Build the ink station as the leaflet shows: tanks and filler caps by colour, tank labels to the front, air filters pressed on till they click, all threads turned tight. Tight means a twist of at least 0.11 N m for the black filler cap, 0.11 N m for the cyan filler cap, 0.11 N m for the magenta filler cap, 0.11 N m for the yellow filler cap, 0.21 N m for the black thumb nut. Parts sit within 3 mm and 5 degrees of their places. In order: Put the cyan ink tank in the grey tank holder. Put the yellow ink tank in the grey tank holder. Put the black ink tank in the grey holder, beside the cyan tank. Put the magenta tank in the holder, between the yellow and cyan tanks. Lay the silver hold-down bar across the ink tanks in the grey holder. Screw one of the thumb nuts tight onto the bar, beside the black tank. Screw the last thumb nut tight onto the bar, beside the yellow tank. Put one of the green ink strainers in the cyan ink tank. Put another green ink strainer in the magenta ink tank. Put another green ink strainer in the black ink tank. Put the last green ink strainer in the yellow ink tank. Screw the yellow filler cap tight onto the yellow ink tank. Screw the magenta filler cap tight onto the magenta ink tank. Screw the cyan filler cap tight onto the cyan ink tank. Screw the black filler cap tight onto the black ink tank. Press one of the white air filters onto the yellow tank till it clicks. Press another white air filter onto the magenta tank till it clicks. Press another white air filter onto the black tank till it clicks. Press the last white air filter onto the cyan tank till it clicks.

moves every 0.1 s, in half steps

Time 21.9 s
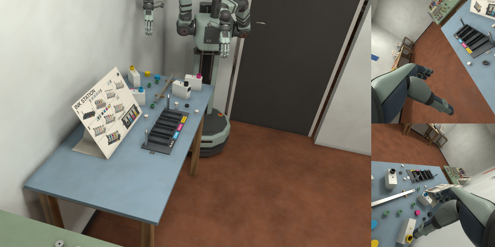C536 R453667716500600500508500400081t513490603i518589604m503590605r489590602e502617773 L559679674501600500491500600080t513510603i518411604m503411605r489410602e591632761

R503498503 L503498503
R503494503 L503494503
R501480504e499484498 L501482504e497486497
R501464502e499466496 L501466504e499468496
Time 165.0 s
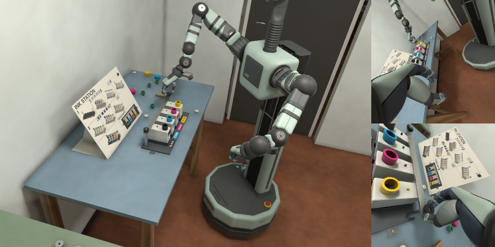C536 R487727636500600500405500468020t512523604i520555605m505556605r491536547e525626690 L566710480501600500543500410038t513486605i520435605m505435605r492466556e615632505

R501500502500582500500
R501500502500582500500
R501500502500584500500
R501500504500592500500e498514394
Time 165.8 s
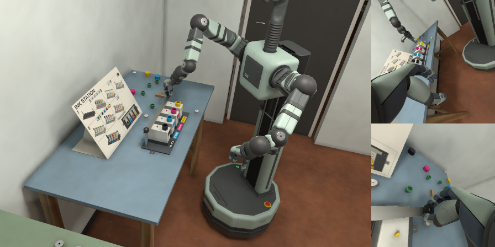C536 R487727636499600500454500589020t512523604i520555605m505556605r491536547e523628646 L566710480501600500543500410038t513486605i520435605m505435605r492466556e615632505

R501500504500604500500t503514496e507532438
R501500504500602500500e502540448
R501500504500602500500e499544458
R501500504500604500500e495550468
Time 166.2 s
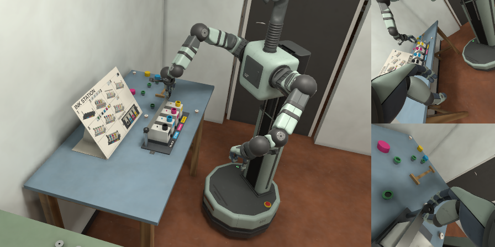C536 R487727636499600500531500595020t513523604i520555605m505555605r491536547e524635634 L566710480501600500543500410038t513486605i520435605m505435605r492466556e615631505

R501500504500604500500
R501500504498602501500e479548501
R501500504498600501500t502512497i500495499m500493497
R501498504497584499500t501505499i500498500m500497499e476528532
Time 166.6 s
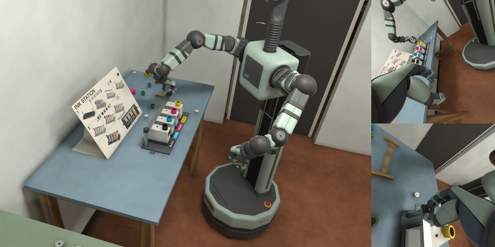C536 R487727636498600500588501547020t513523604i520556605m505556605r491536547e519645635 L566710480501600500543500410038t513486605i520435605m505435605r492466556e615631505

R501500504497564499500t500499500i500499500m500499500e480514537
R501500504500536500500i499500500m499500500
R503498503t500498500m500500499
R503498503498484501500i499501500
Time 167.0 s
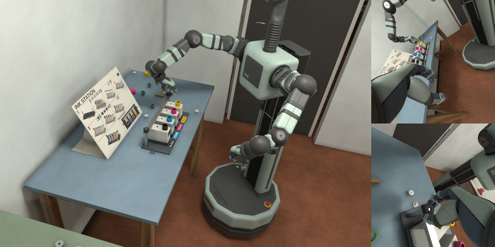C536 R486727636499600500596501527024t513521604i520557605m505558605r491536547e517647640 L566710480501600500543500410038t513486605i520435605m505435605r492466556e615632505

R501500504498458501500t500497500i500502500m500502500
R503500503500428500500t500494500i500507499m500507500r500499502
R503498503500404500500t500493500i500508499m500509500r500499504
R503498503500392500500t500495500i500506500m500506500r500499504
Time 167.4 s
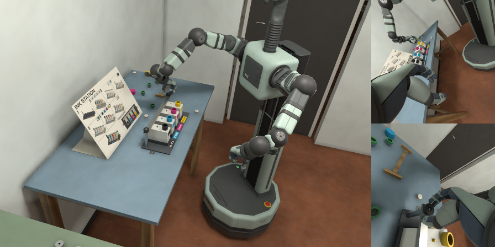C536 R486727635499600500564501577036t513515604i520564605m505565605r491535549e522641634 L566711480501600500543500410038t513486605i520435605m505435605r492466556e615632505

R503500503500390500500i500502500m500502500r500499505
R502500506500392500500m500499500r500499504
R501498504500392500500r500499504
R501498502501392502500
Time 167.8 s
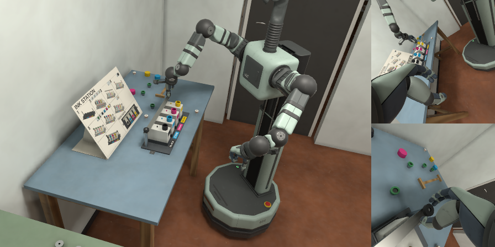C536 R486727635500600500485500599038t513514604i520565605m505565605r491534554e530629630 L566710480501600500543500410038t513486605i520435605m505435605r492466556e615631505

R501500502499390503500
R501500502498390501500
R501498504500392500500
R501498504500392500500
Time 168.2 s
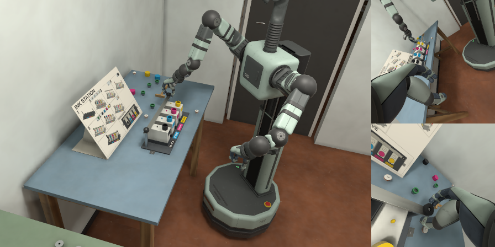C536 R487727635500600500416500555038t513514604i520564605m505565605r491534555e536618633 L566710480501600500543500410038t513486605i520435605m505435605r492466556e615632505

R501500502498392501500
R501500502498400501500
R499500504498412501500e475488590
R499498503498418501500
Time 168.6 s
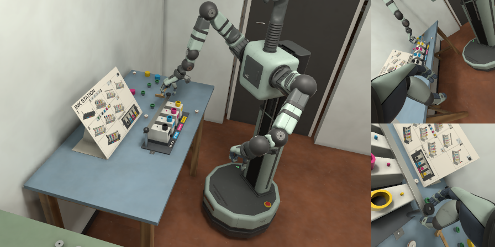C536 R487727636500600500401500485038t513514604i520564605m505565605r491534555e533613650 L566710480501600500543500410038t513486605i520435605m505435605r492466556e615632505

R499498503498418501500
R499500503500418500500
R499500503500412500500
R499498503498402501500
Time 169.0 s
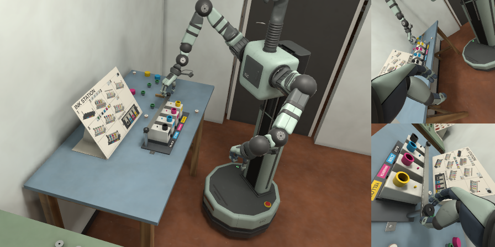C536 R487727636499600500431500428038t513514604i520564605m505565605r491534555e528616671 L566710480501600500543500410038t513486605i520435605m505435605r492466556e615632505

R499498503498394501500
R501500504500388500500
R501500504500388500500
R501500502500390500500
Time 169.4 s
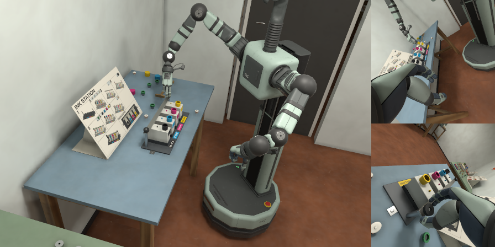C536 R487727636499600500508500400038t513514604i520564605m505565605r491534555e523623676 L566710480501600500543500410038t513486605i520435605m505435605r492466556e615632505

R501500502500390500500
R501500504500392500500
R503498501500392500500t500503500i500498500m500497500
R503498503502392499500t500506500i500494500m500494500
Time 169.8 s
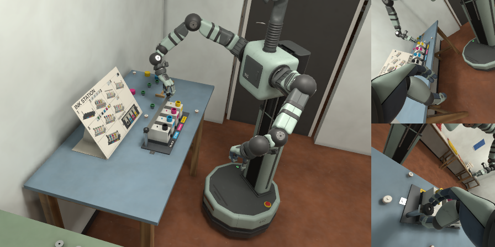C536 R486727636498600500572501431037t513514604i520564605m505564605r491534555e516634666 L565710480501600500543500410038t513486605i520435605m505435605r492466556e615632505

R503500503502402499500t500510500i500491500m500495500
R503500501500424500500t500504500i500496500m500495500
R503498501500450500500t500503500i500497500m500495500
Rt500502500i500499500m500499500
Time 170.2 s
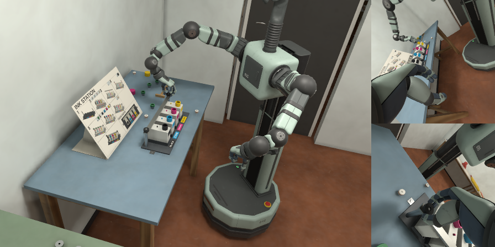C536 R486727636499600500599501486024t513521604i520558605m505557605r491534555e514641656 L566710480501600500543500410038t513486605i520435605m505435605r492466556e615632505

R503500503500496500500t501512497i500494499m500495498r500500499
Rt502519494i499491498m500493497r500500497
R501500504t502522492i499490497m500490496
R503500503500512500500i499490497
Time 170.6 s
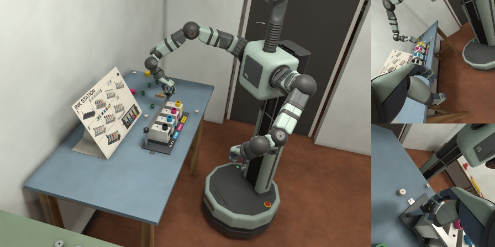C536 R486727636499600500599501485019t512524604i520556605m506556604r491534553e514642656 L566710480501600500543500410038t513486605i520435605m505435605r492466556e615632505

R503500503500532500500t503521493i498488497m499489496r500500498
R504500505500558500500t504522492r500500498
R504500505500586500500t504521493r500500498
R503500503500604500500t504521493i499489497m500491497r500500498
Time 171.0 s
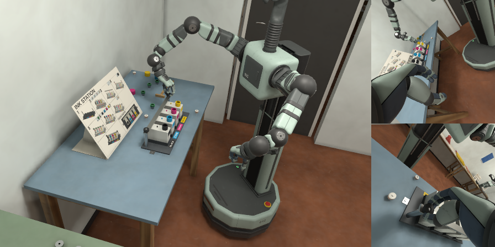C536 R486727636499600500578501438019t512524604i519556605m505555604r491534550e515637663 L566710480501600500543500410038t513486605i520435605m505435605r492466556e615632505

R503500503500610500500r500501498
R503500501500610500500t503519494i499490497m500493497r500501498e528452554
R503500501500610500500t503517495i499492498m500493498r500501498
R504500501498610501500t503515496m500494498
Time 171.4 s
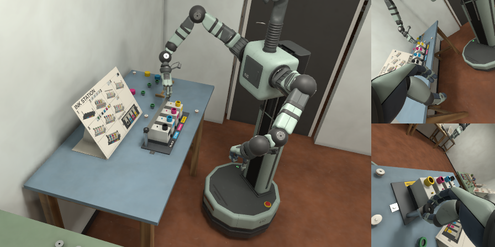C536 R486727636499600501516501401019t512523604i520556605m505555604r491535548e521626674 L566710481501600500543500410038t513486605i520435605m505435605r492466556e615632505

R503500501498610501500t503514496i499493498m500495498r500501499
R503500501500612500500t504514496i499494498r500501499
R503500501502612499500t504513496m500496498
R502500499500604500500
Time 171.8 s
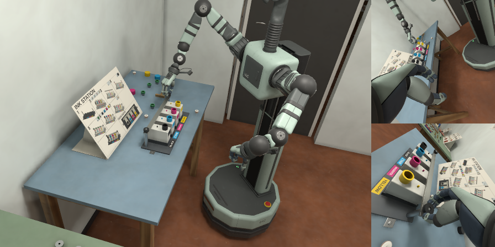C536 R487727636500600500437500422020t512523604i520556605m505556605r491536547e527617675 L566710481501600500543500410038t513486605i520435605m505435605r492466556e615632505

R502500499501594502500t503515495i499492498m500494498e511480436
R502500499501584502500t504519494i498490498m500492498
R502500499500582500500t504521493i498489497m500491497
R502500499500582500500
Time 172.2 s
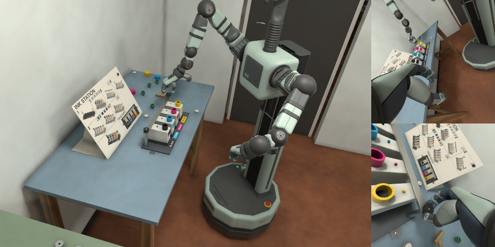C536 R487727636500600500401500486019t513524604i520556605m506555605r491536547e531613658 L566710480501600500543500410038t513486605i520435605m505435605r492466556e615632505

R500500500500584500500t503519494i499490497m499493497
R500500500500594500500t503517495i499491497
R500502500501606502500t503516495m500494498
R498500501503610501500t503515496i499492498m500495499
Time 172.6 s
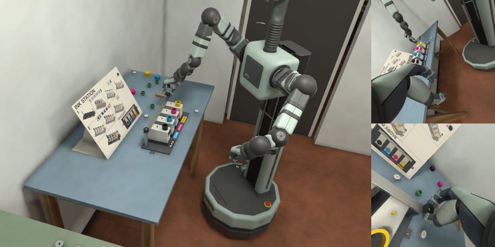C536 R487727635499600499417500556020t512523604i520556605m505555605r491536547e535617637 L566710480501600500543500410038t513486605i520435605m505435605r492466556e615632505

R499500503502612499500i499493498
R499500503500612500500
R499500503500612500500t504515496m500496498
R499500503500610500500t504514496i499494498
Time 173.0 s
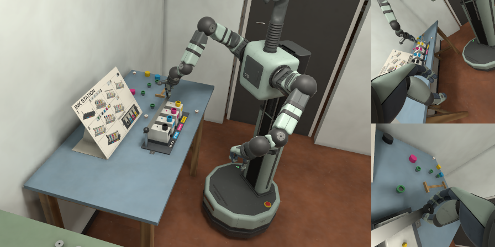C536 R487727635499600499487501599020t512523604i520555605m505555605r491536547e531626631 L566710480501600500543500410038t513486605i520435605m505435605r492466556e615632505

R499500503500612500500t504513496
R499500503500610500500
R501500504500612500500t504515495
R501500504500612500500t505517495i499492498m500494498
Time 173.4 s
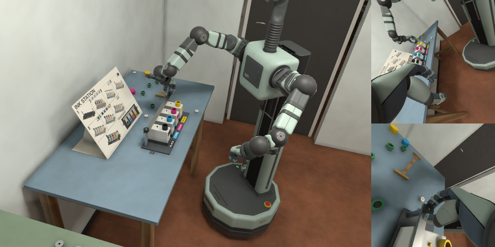C536 R487727635499600500565501576020t512523604i520556605m505555605r491536547e523639632 L566710480501600500543500410038t513486605i520435605m505435605r492466556e615631505

R501500504500608500500t504514496i499493498m500495498
R501500504500588500500t501505499i500498499m500498499
R501500504498564501500t500499500i500501500m500501500e479520535
R501500504498534501500
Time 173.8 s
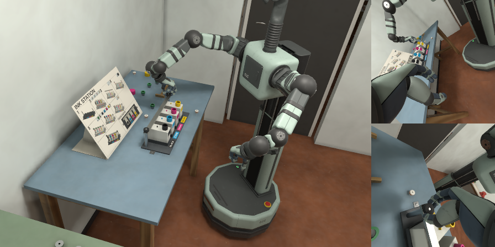C536 R486727636498600500596502528022t511522604i520557605m505557605r491536547e517646640 L566710480501600500543500410038t513486605i520435605m505435605r492466556e615631505

R501498504499508498500t501499500m500501500
R503500501500478500500t501499500i500501500
R503500501500452500500t501497500i500503500m500503500
R503498503500424500500t501493500i500507500m500507500r500499502
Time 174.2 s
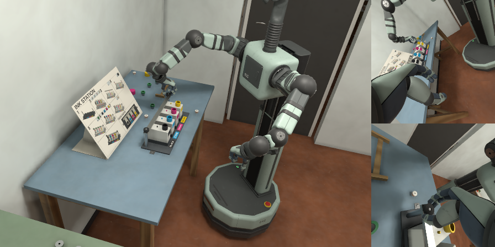C536 R486727636499600500587501549027t512520604i520559605m505559605r491536547e518645637 L566711480501600500543500410038t513486605i520435605m505435605r492466556e615632505

R503500503498400501500i500507500m500508500r500498505
R503500503498392501500i500504500m500505500r500498506
R503498503500392500500m500501500r500499505
R501498504501392502500r500500504
